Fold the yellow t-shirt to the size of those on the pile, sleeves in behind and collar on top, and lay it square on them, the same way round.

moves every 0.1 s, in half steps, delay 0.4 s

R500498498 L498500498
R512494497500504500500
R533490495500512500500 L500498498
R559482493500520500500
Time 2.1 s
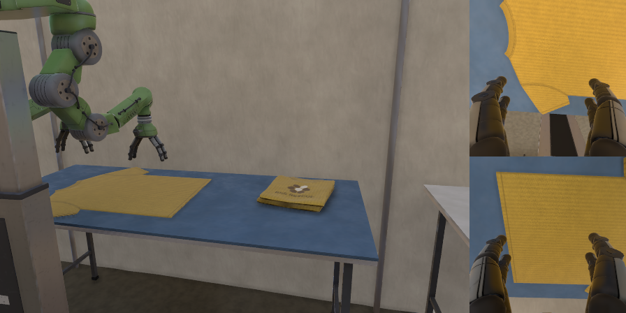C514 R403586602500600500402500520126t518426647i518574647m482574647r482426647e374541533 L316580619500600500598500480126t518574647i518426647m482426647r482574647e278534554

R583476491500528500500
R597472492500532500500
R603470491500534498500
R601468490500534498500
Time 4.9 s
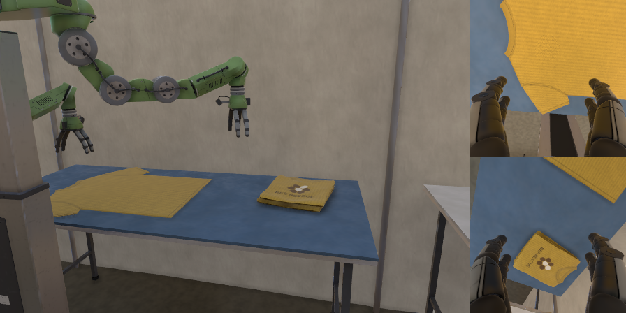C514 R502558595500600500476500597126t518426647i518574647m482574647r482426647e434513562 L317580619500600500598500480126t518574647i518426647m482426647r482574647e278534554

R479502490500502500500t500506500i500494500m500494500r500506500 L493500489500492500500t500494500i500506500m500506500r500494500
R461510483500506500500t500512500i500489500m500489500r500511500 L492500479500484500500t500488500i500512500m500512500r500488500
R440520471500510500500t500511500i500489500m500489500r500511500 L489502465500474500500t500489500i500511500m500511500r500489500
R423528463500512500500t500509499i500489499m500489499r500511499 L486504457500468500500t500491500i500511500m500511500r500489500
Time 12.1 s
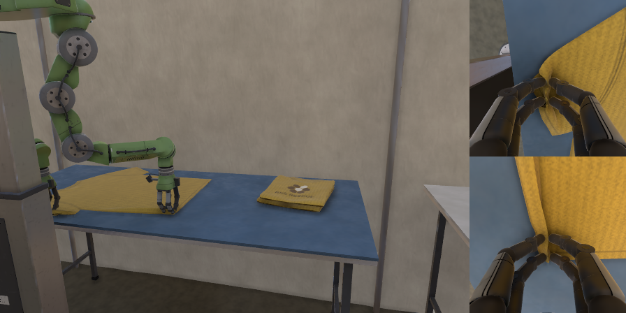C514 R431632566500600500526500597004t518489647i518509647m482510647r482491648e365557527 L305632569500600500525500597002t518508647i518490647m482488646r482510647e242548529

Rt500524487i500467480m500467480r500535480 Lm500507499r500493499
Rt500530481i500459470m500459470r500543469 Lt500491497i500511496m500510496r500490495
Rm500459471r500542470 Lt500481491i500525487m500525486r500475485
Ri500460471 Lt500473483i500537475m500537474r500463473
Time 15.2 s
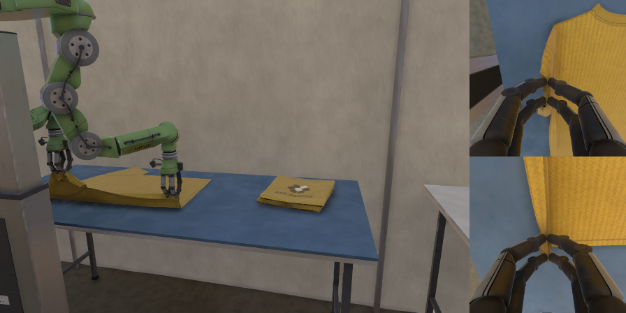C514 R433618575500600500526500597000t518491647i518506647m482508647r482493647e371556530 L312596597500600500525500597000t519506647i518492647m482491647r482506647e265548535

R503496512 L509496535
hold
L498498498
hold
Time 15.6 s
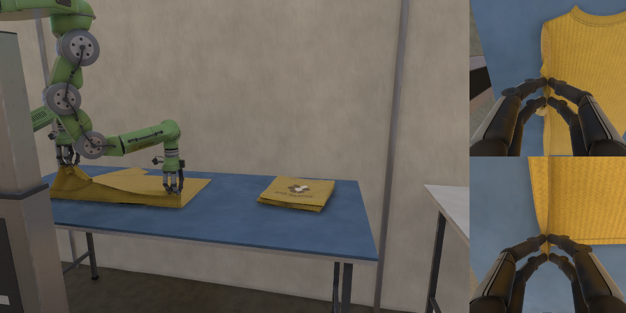C514 R434617580500600500526500597000t518491647i518506647m482508647r482493647e374556532 L315593610500600500526500597000t519506647i518492647m482491647r482506647e273548546

hold
hold
hold
L498500498
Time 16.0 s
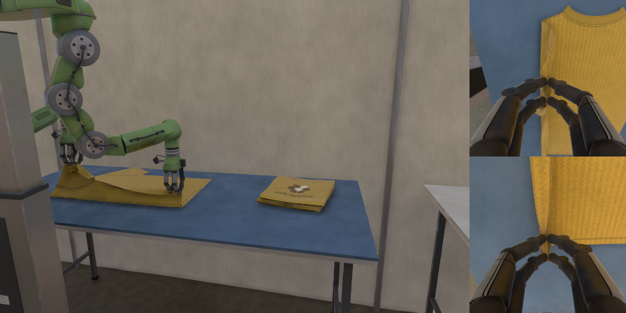C514 R435617581500600500526500597000t518491647i518506647m482508647r482493647e375556533 L316593613500600500526500597000t519506647i518492647m482491647r482506647e276548550

hold
hold
hold
hold
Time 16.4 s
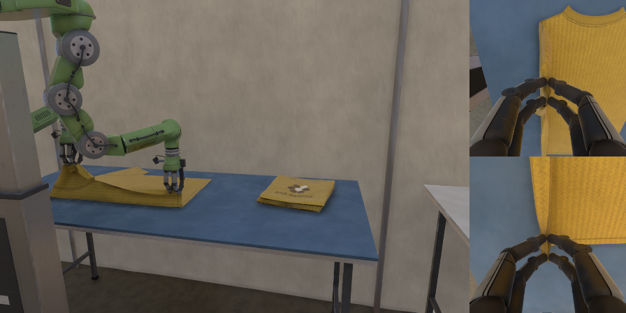C514 R435617581500600500526500597000t518491647i518506647m482508647r482493647e375556533 L316593613500600500526500597000t519506647i518492647m482491647r482506647e276548550

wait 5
R501498508 L506500525
R505498516 L514502551
R506500523 L517504564
R506504523 L517508562
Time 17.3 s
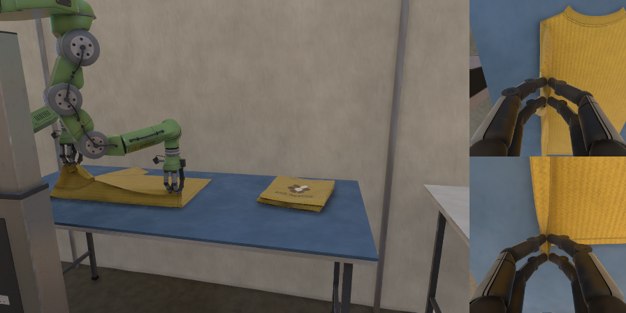C514 R435617581500600500526500597000t518491647i518506647m482508647r482493647e375556533 L316593613500600500526500597000t519506647i518492647m482491647r482506647e276548549

R506504521 L517512560
R503504516 L515516555
R503504516 L514520551
R503506516 L512522551
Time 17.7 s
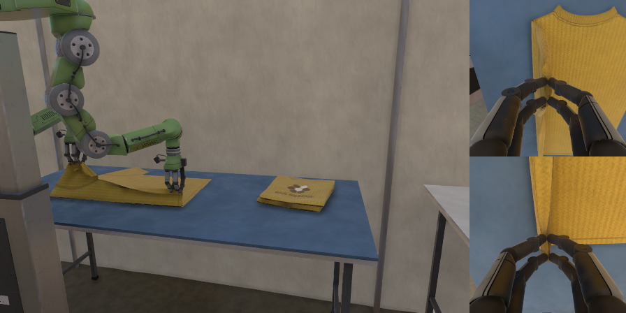C514 R435617584500600500526500597000t518491647i518506647m482508647r482493647e377556534 L318594621500600500526500597000t519506647i518492647m482491647r482506647e280549557

R505508516 L512526549
R505508516 L512532547
R503510514 L510536543
R503512512 L509538539
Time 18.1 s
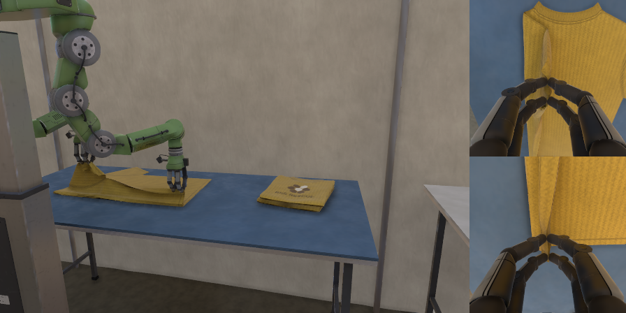C514 R437618589500600500526500597000t518491647i518506647m482508647r482493647e379556537 L322598634500600499526501597000t519506647i518492647m482491647r482506647e286549568

R501514510 L509540535
R501514510 L507542531
R501514508 L506542525
R501512506 L504542520
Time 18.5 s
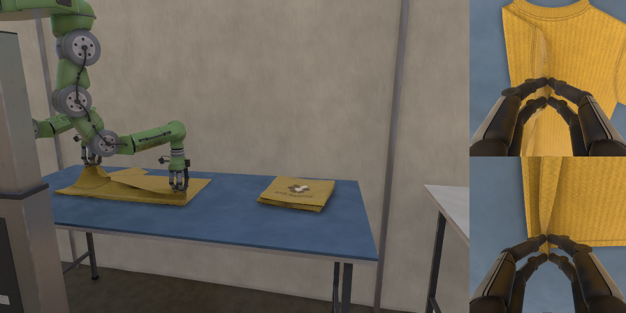C514 R438620592500600500526500597000t518491647i518506647m482508647r482493647e382556539 L325605645500600499525501597000t519506647i518492647m482491647r482506647e290549577

R500512504 L503542516
R500512504 L501540512
R500512502 L501538508
R498512500 L500534504
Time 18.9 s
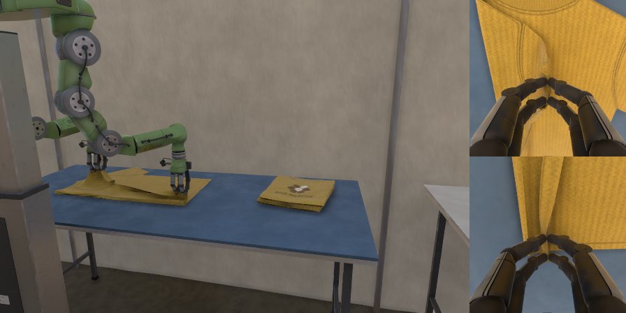C514 R439624595500600500526500597000t518491647i518506647m482508647r482493647e383556541 L327614652500600499526501597000t519506647i518492647m482491647r482506647e293548583

R498508500 L500526502
R498506500 L498518502
L498510498
hold
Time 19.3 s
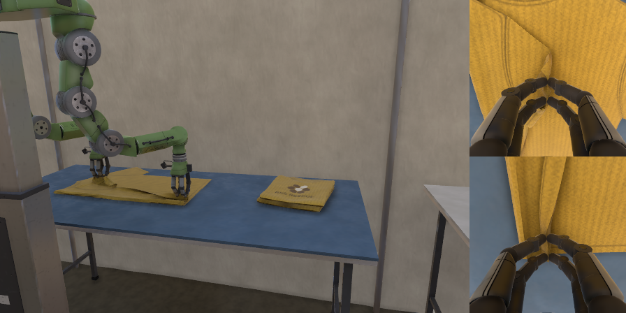C514 R439627596500600500526500597000t518491647i518506647m482508647r482493647e384557542 L328623655500600499526501597000t519506647i518492647m482491647r482506647e294548587

hold
hold
hold
hold
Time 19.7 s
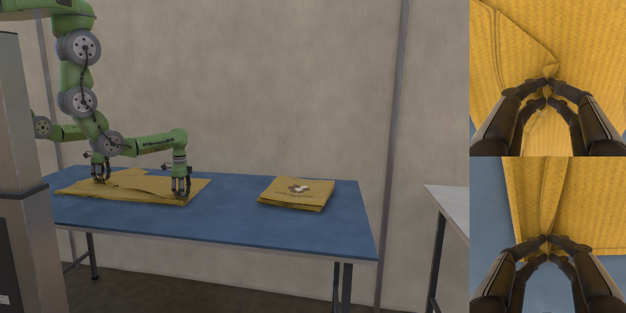C514 R439629596500600500526500597000t518491647i518506647m482508647r482493647e384557542 L328627656500600500525500597000t519506647i518492647m482491647r482506647e295548588

hold
R498498498
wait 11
R497492494 L495482486
R495486488 L491462469
R493480483 L486444455
R492476479 L482434446
R492474477 L481430438
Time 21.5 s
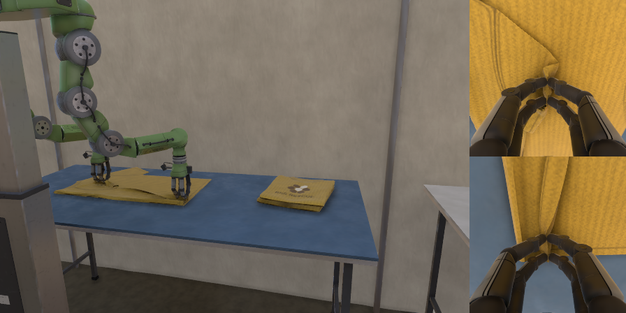C514 R439628596500600500526500597000t518491647i518506647m482508647r482493647e384557542 L328627656500600500526500597000t519506647i518492647m482491647r482506647e295549588

R494476477 L480430432
R492478477 L480434432
R492478477 L482436432
R492480475 L482438432
